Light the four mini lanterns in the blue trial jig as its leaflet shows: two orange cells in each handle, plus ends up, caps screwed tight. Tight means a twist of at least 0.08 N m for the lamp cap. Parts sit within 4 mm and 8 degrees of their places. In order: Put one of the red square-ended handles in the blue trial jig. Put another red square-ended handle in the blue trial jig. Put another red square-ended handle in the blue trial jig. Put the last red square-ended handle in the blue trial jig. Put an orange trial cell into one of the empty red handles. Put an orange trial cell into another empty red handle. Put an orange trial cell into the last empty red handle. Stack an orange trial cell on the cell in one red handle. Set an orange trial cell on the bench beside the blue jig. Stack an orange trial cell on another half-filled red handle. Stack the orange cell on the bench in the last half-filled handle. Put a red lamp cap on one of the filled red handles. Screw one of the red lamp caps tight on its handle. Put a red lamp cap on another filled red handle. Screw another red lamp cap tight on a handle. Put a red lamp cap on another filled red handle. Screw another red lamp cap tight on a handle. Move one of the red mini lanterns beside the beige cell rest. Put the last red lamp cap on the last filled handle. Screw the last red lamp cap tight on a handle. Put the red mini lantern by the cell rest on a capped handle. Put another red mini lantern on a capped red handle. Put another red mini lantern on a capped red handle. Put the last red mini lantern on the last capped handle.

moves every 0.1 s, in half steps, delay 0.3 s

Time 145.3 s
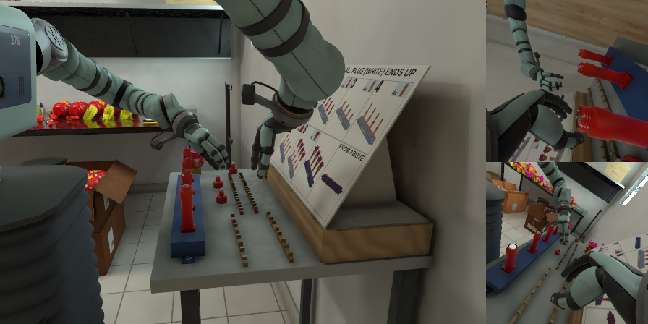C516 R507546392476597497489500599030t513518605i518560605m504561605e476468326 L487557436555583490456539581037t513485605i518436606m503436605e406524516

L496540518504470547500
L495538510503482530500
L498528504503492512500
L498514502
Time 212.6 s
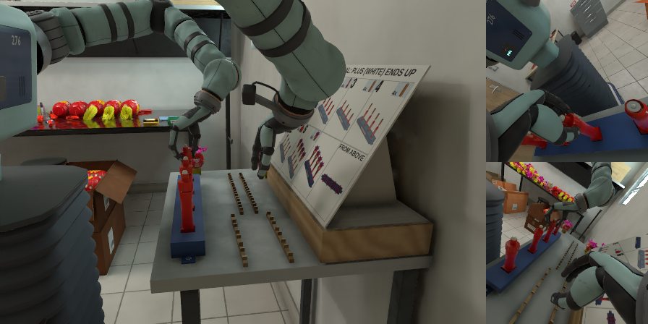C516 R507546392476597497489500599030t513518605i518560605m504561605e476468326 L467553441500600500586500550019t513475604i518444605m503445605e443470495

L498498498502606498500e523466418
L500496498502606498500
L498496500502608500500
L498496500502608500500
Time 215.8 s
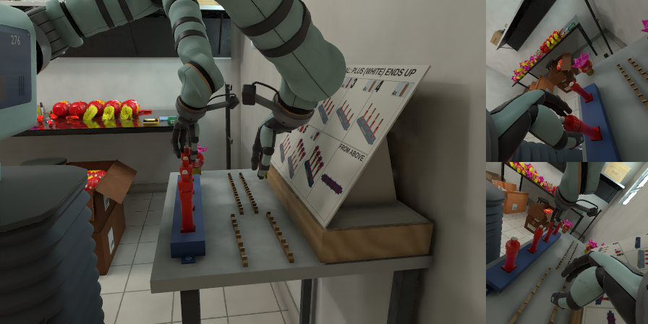C516 R507546391476597497489500599030t513518605i518560605m504561605e476468326 L467553441501600500569499428036t513485604i518436605m503436605e454459466

L496498502498396500500
L496498502498394500500e467524575
L496500502498396500500
L496498500498398500500
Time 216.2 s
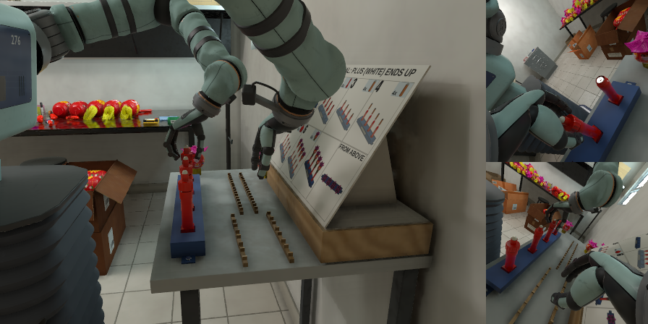C516 R507546391476597497489500599030t513518605i518560605m504561605e476468326 L467553441500600500600500501036t513485604i518436605m503436605e452466480

L496496500498400498500
L496498500500398498500e447492556
L496498498498396498500
L496496498498396498500
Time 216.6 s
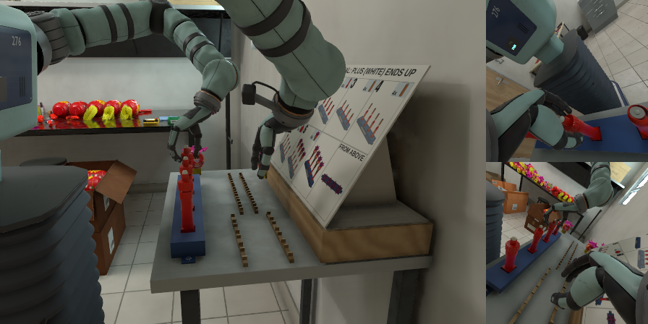C516 R507546392476597497489500599030t513518605i518560605m504561605e476468326 L467553441500600500569500573036t513485604i518436605m503436605e443470496

L496498498498398498500t500497500i500503500m500502500
L499498494498410498500t500491500i500508500m500508500
L497496494498432498500t500488500i500512500m500511500
L496494496500466498500t500497500i500502500m501500500
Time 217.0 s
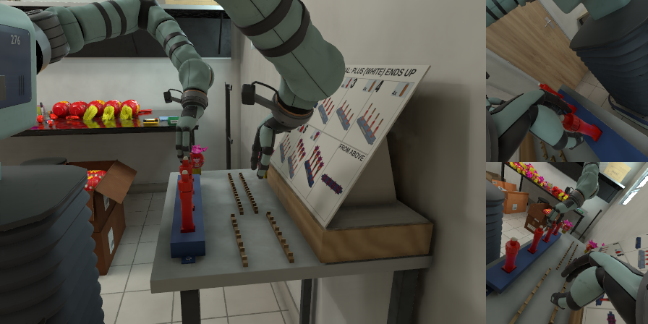C516 R507546392476597497489500599030t513518605i518560605m504561605e476468326 L467553441499600501485499599036t513485604i518436605m503437605e429463507

L496494498500498498500t501490497i500506498m500502499
L496496498500530498500t502480493i499512496m500504498
L498498502502556500500t503475490i499517494m500508497e487578551
L498498504502580500500t502478492i499517494
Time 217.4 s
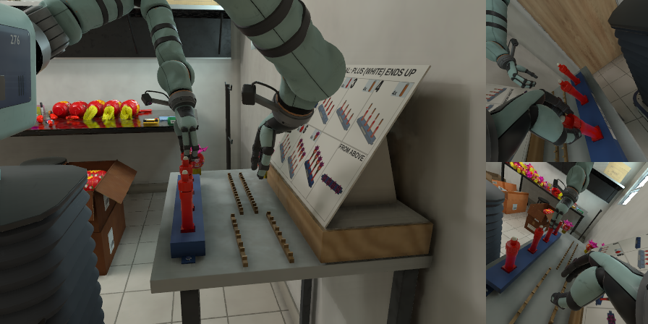C516 R507546391476597497489500599030t513518605i518560605m504561605e476468326 L467553440500600500456500590023t513478605i518442606m504443605e431453500

L498496502500594500500t502478492i499518494m501508498
L498496498498598500500t502478491
L498496496500600500500t502477491
L498498496502602500500e564506439
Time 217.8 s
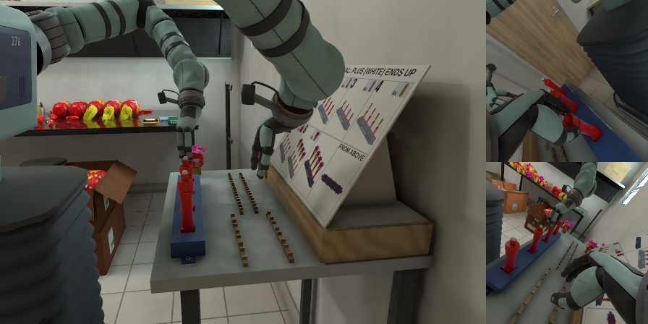C516 R507546392476597497489501599030t513518605i518560605m504561605e476468326 L467553441500600501503499600018t513474604i518444605m503444604e429466508

L498498498502600500500
L498498498502598500500
L500498498502596498500
L500498500502598498500
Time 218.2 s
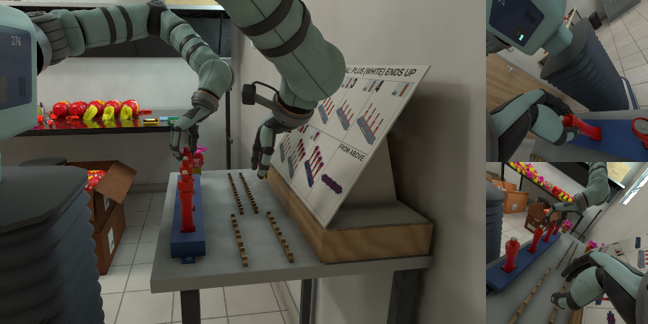C516 R507546391476597497489500599030t513518605i518560605m504561605e476468326 L467553441500600499578500563018t513475604i518445605m504444605e442471497

L498496500504600498500e537478419
L498496498504600498500
L498498498502602498500
L498498500502602498500
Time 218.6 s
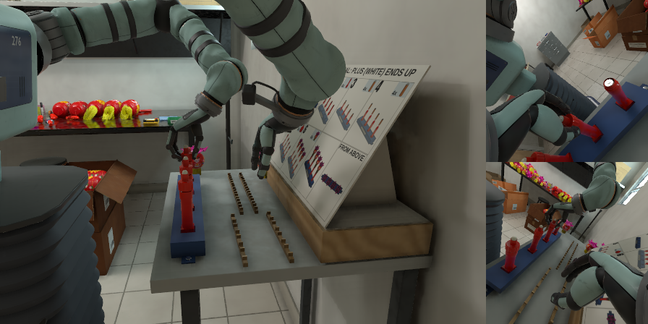C516 R507546392476597497489500599030t513518605i518560605m504561605e476468326 L467553441500600499600500503018t513475604i518445605m504444605e449470486

L500496500502602498500
L500496500502602498500e501462440
L498496500502600498500
L498496500502600498500
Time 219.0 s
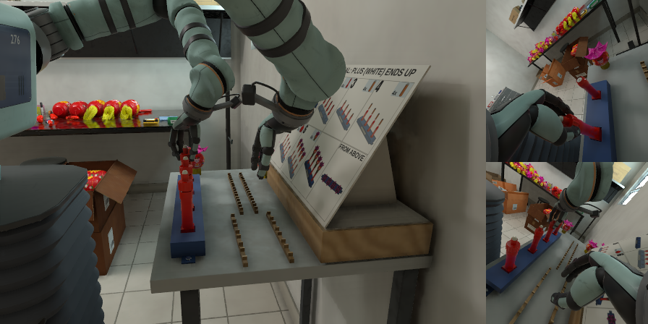C516 R507546391476597497489500599030t513518605i518560605m504561605e476468326 L467553441500600499574499433018t513475604i518445605m504444605e454464472

L498498500502598498500
L498498500500584498500
L498496500500570498500t499480492i499513496
L498496502500562500500t497485495i499510497m500504498
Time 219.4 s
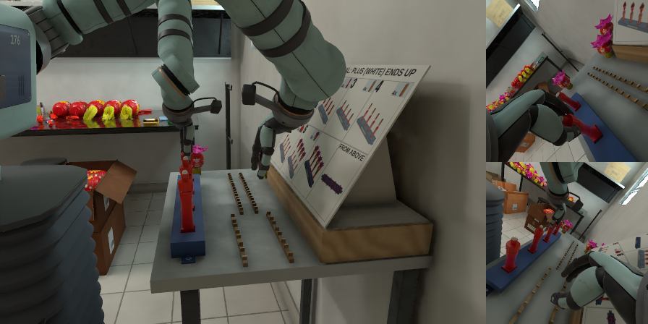C516 R507546391476597497489500599030t513518605i518560605m504561605e476468326 L468553441500600500505500400017t514475604i518445605m504444605e453455462

L498496500500556500500t496483494i500511497m500504498
L498496500500548500500t495481493i500514496m500505498
L496496500500538500500t495478491i500515494m501506497
L496496500500522500500t495478491i499516494m501507497
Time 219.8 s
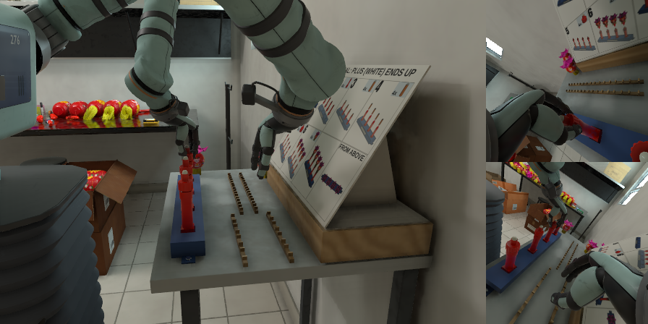C516 R507546391476597497489500599030t513518605i518560605m504561605e476468326 L468553440500600500449500414017t517475604i517445605m503445604e450448459

Lt494478491
Lt493478491
hold
R498496498 Lt494484494i500512496m501505498
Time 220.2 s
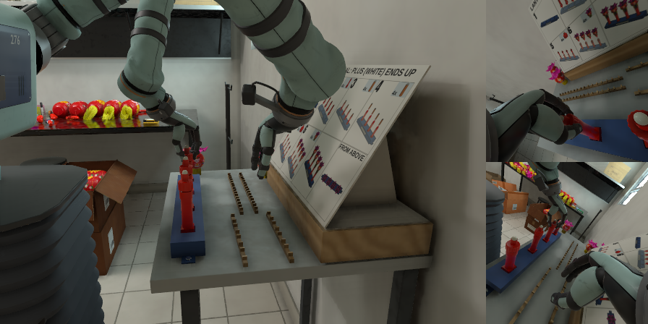C516 R507546391476597497489500599030t513518605i518560605m504561605e476468326 L467553440500600500434500425016t518474604i517445605m503446604e449447460

R503496492502502500500 Lt497494498i500504499m500502499
R510496481506504501500 L498494502t500501500i500499500m500499500
R523496462508510499500 L498484500t500501500i500499500m500498500
R537494443512514499500 L500470500t499501500i500498500m500498500
R553490424518520498500 L502460504499502506500t499502500i500498500m500498500
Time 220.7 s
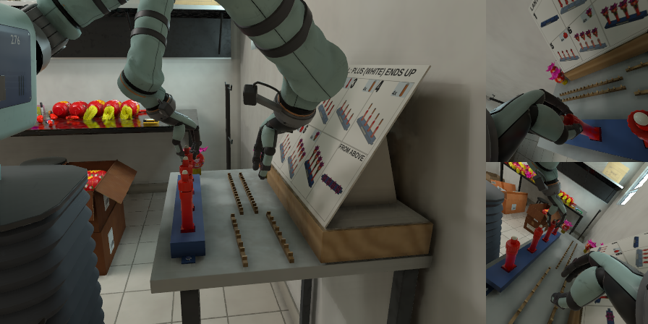C516 R509546389476597500491498600030t513518605i518560605m504561605e476469324 L467553441500600500434500425018t519475604i517444605m503446604e449446460

R568488410522526496500 L503458508499502514500t498507500i500495500m500494500
R575484404524530496500 L509462513498504528500t496510500i500494500m501491500
R573482406524532496500 L512470519494506542500t495505500i501499500m501496500
R562482415526534496500 L516472522490510545500t496507500i501495500m500494501e481506557
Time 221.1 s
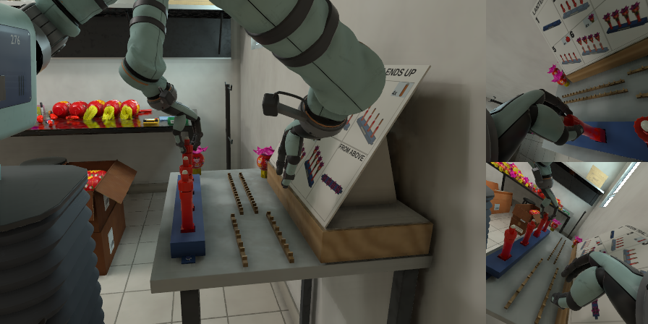C516 R519544377478597513503487599030t513518605i518560605m504561605e475472315 L468547441497600500434498425023t519477604i517442605m503443604e446442462

R551482428524532496500 L518474524484512547500t497510500i501490500m500491500e488524567
R532486451518524496500 L516474527478514546500t498515500i500485500m500485500e490530567
R517488471510514497500 L515472531470516542500t499514500i500486500m500487500
R505492488504508498500 L513474539461516535500
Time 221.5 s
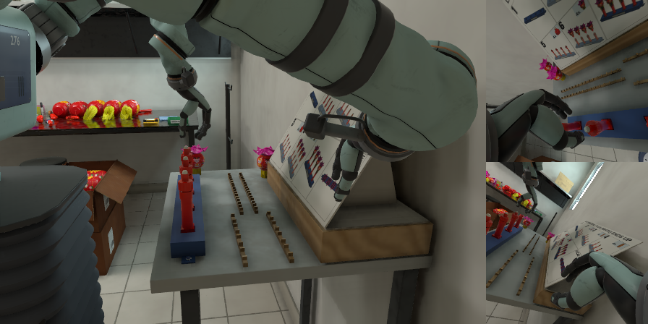C516 R535541357486592537527468591030t513518605i518560605m504561605e472481303 L470540445467594495434473430038t514486604i518436605m503435605e439439473

L512476547449516530500t500504500
R496498504500500500500 L507478557438510517500i500499500
L500482566429500504500
L493488576431488488500
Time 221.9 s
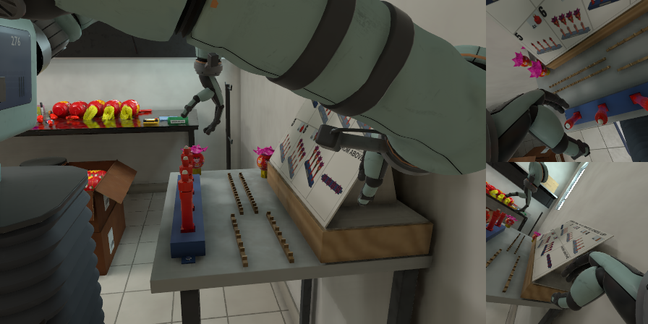C516 R539539351491589544535461585030t513518605i518560605m504561605e470484299 L473534451439576477441437450067t513500604i518421605m503421605e436446488

L487492579438476476500
L481496579449464467500
L479500576457454462500
R498496498 L478504572469448461500
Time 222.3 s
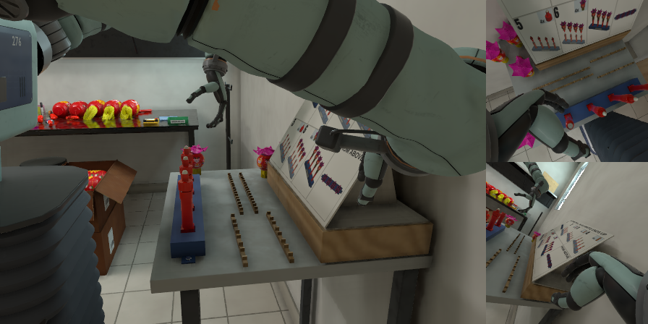C516 R539540352491589544535461585030t513518605i518560605m504561605e470484299 L473531465443556440439422486068t513501604i518420605m503420605e421458510

L478504566479444462500
L481504557487442463500
L486506549495442463500
L488506545503444466500
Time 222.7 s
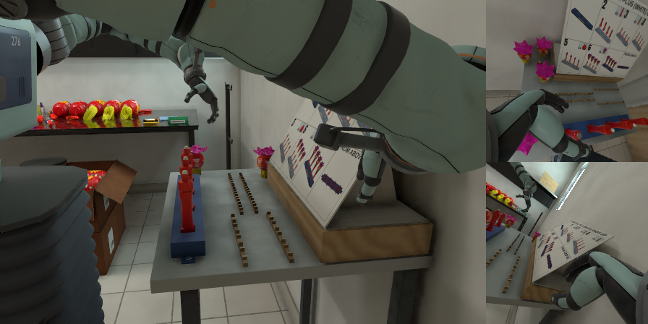C516 R539539352491589544535461585030t513518605i518560605m504561605e471484299 L470531481485546412423439481068t513501604i518420605m503420605e394468522

L490506539509444469500
L495506532513448471500
L500508526518450474500e478520500
L506508521522454478500e520496504
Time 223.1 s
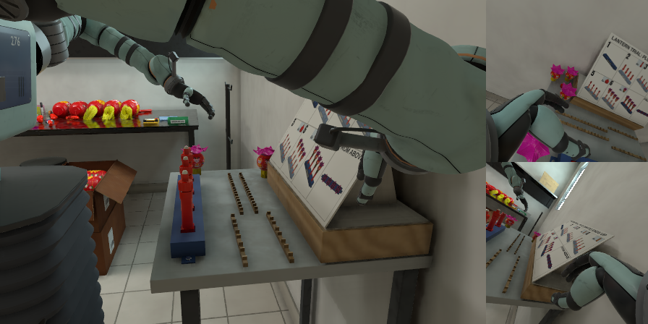C516 R539539352491589544535461585030t513518605i518560605m504561605e471484299 L469533493536542416425460448068t513501604i518420605m503420605e373469522

L513504515524460478500e551484509
L515510513524464482500
L515510511523470486500
L515508511517482491500
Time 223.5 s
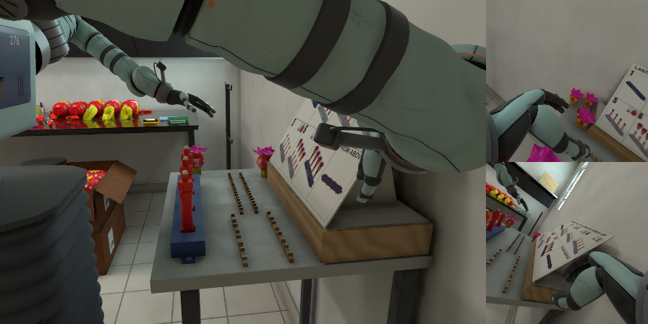C516 R539539352491589544535461585030t513518605i518560605m504561605e471484300 L471535500570542443444482419068t513501604i518420605m503420605e368472521

R496496500 L515506509508492497500e542504504
L510502505504496498500e522506504
hold
hold
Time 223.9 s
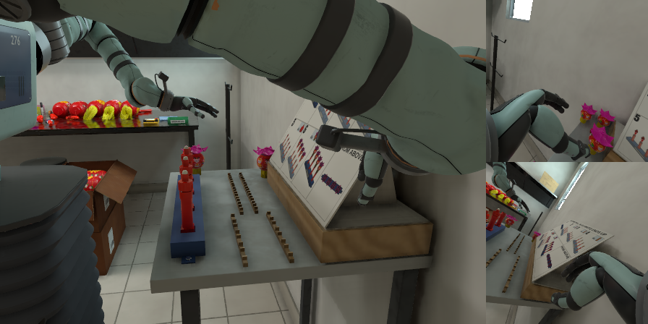C516 R539540352491589544535461585030t513518605i518560605m504561605e471484300 L474538504583543463460499408068t513501604i518420605m503420605e381471523

hold
hold
hold
B499502498
B497507493
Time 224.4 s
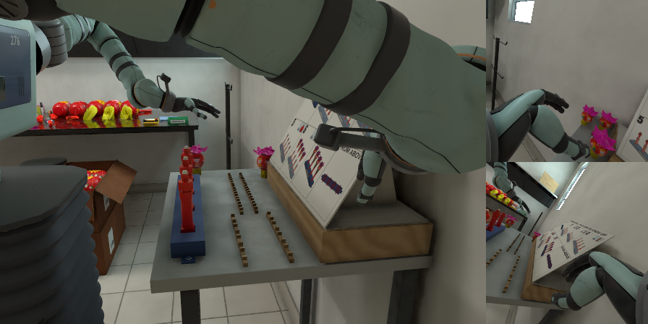C516 R539539352491589544535461585030t513518605i518560605m504561605e471484299 L475538505583543465461500408068t513501604i518420605m503420605e383471523

B494514487
B491522479
B489529472
B486536466
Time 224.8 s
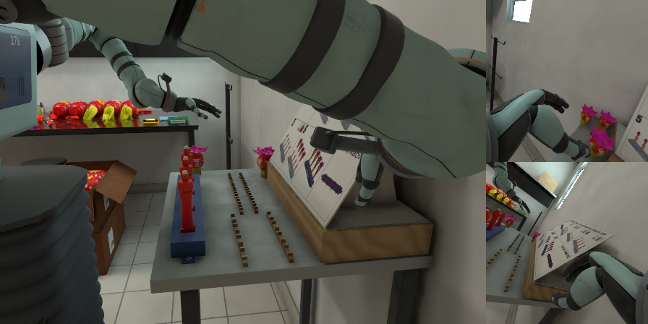C516 R538540351492589545536461585030t513518605i518560605m504561605e469484300 L476538505583543464459500409068t513501604i518420605m503420605e383471525

B483542460
B482548454
B481553449
B479557446
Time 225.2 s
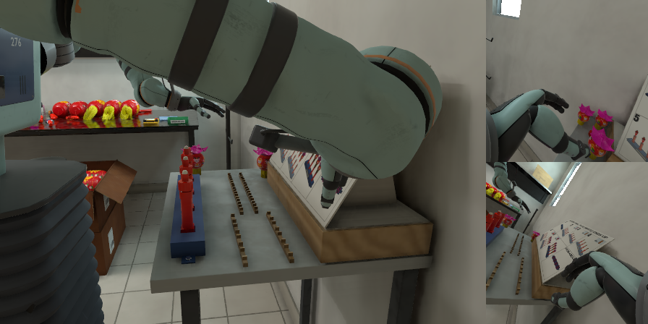C516 R526540349496589545544461581030t513518605i518560605m504561605e455484304 L479538508579543456451500413068t513501604i518420605m503420605e388471535

B478560443
B477563440
B477565439
B477565439
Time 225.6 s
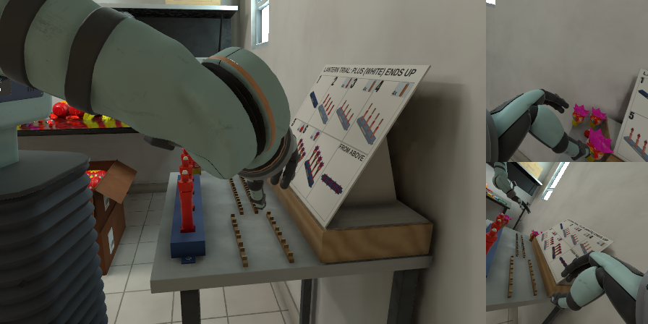C516 R506540349503589545556461573030t513518605i518560605m504561605e429484315 L485538513571543444438500422068t513501604i518420605m503420605e399471554

B476564439
B477563440
B478561442
B479558444
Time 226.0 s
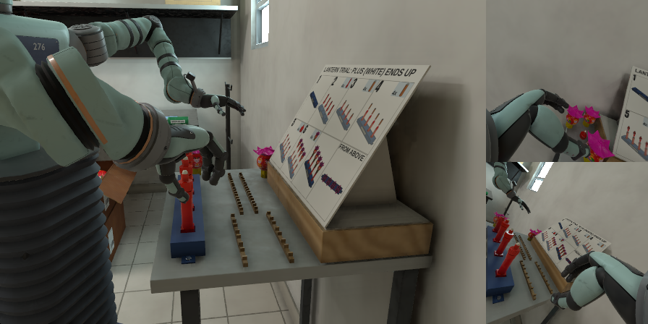C516 R482539353512589543569461561030t513518605i518560605m504561605e401484334 L493538518559543431424500435068t513501604i518420605m503420605e416471574

B480554448
B481550453
B483544458
B486537464
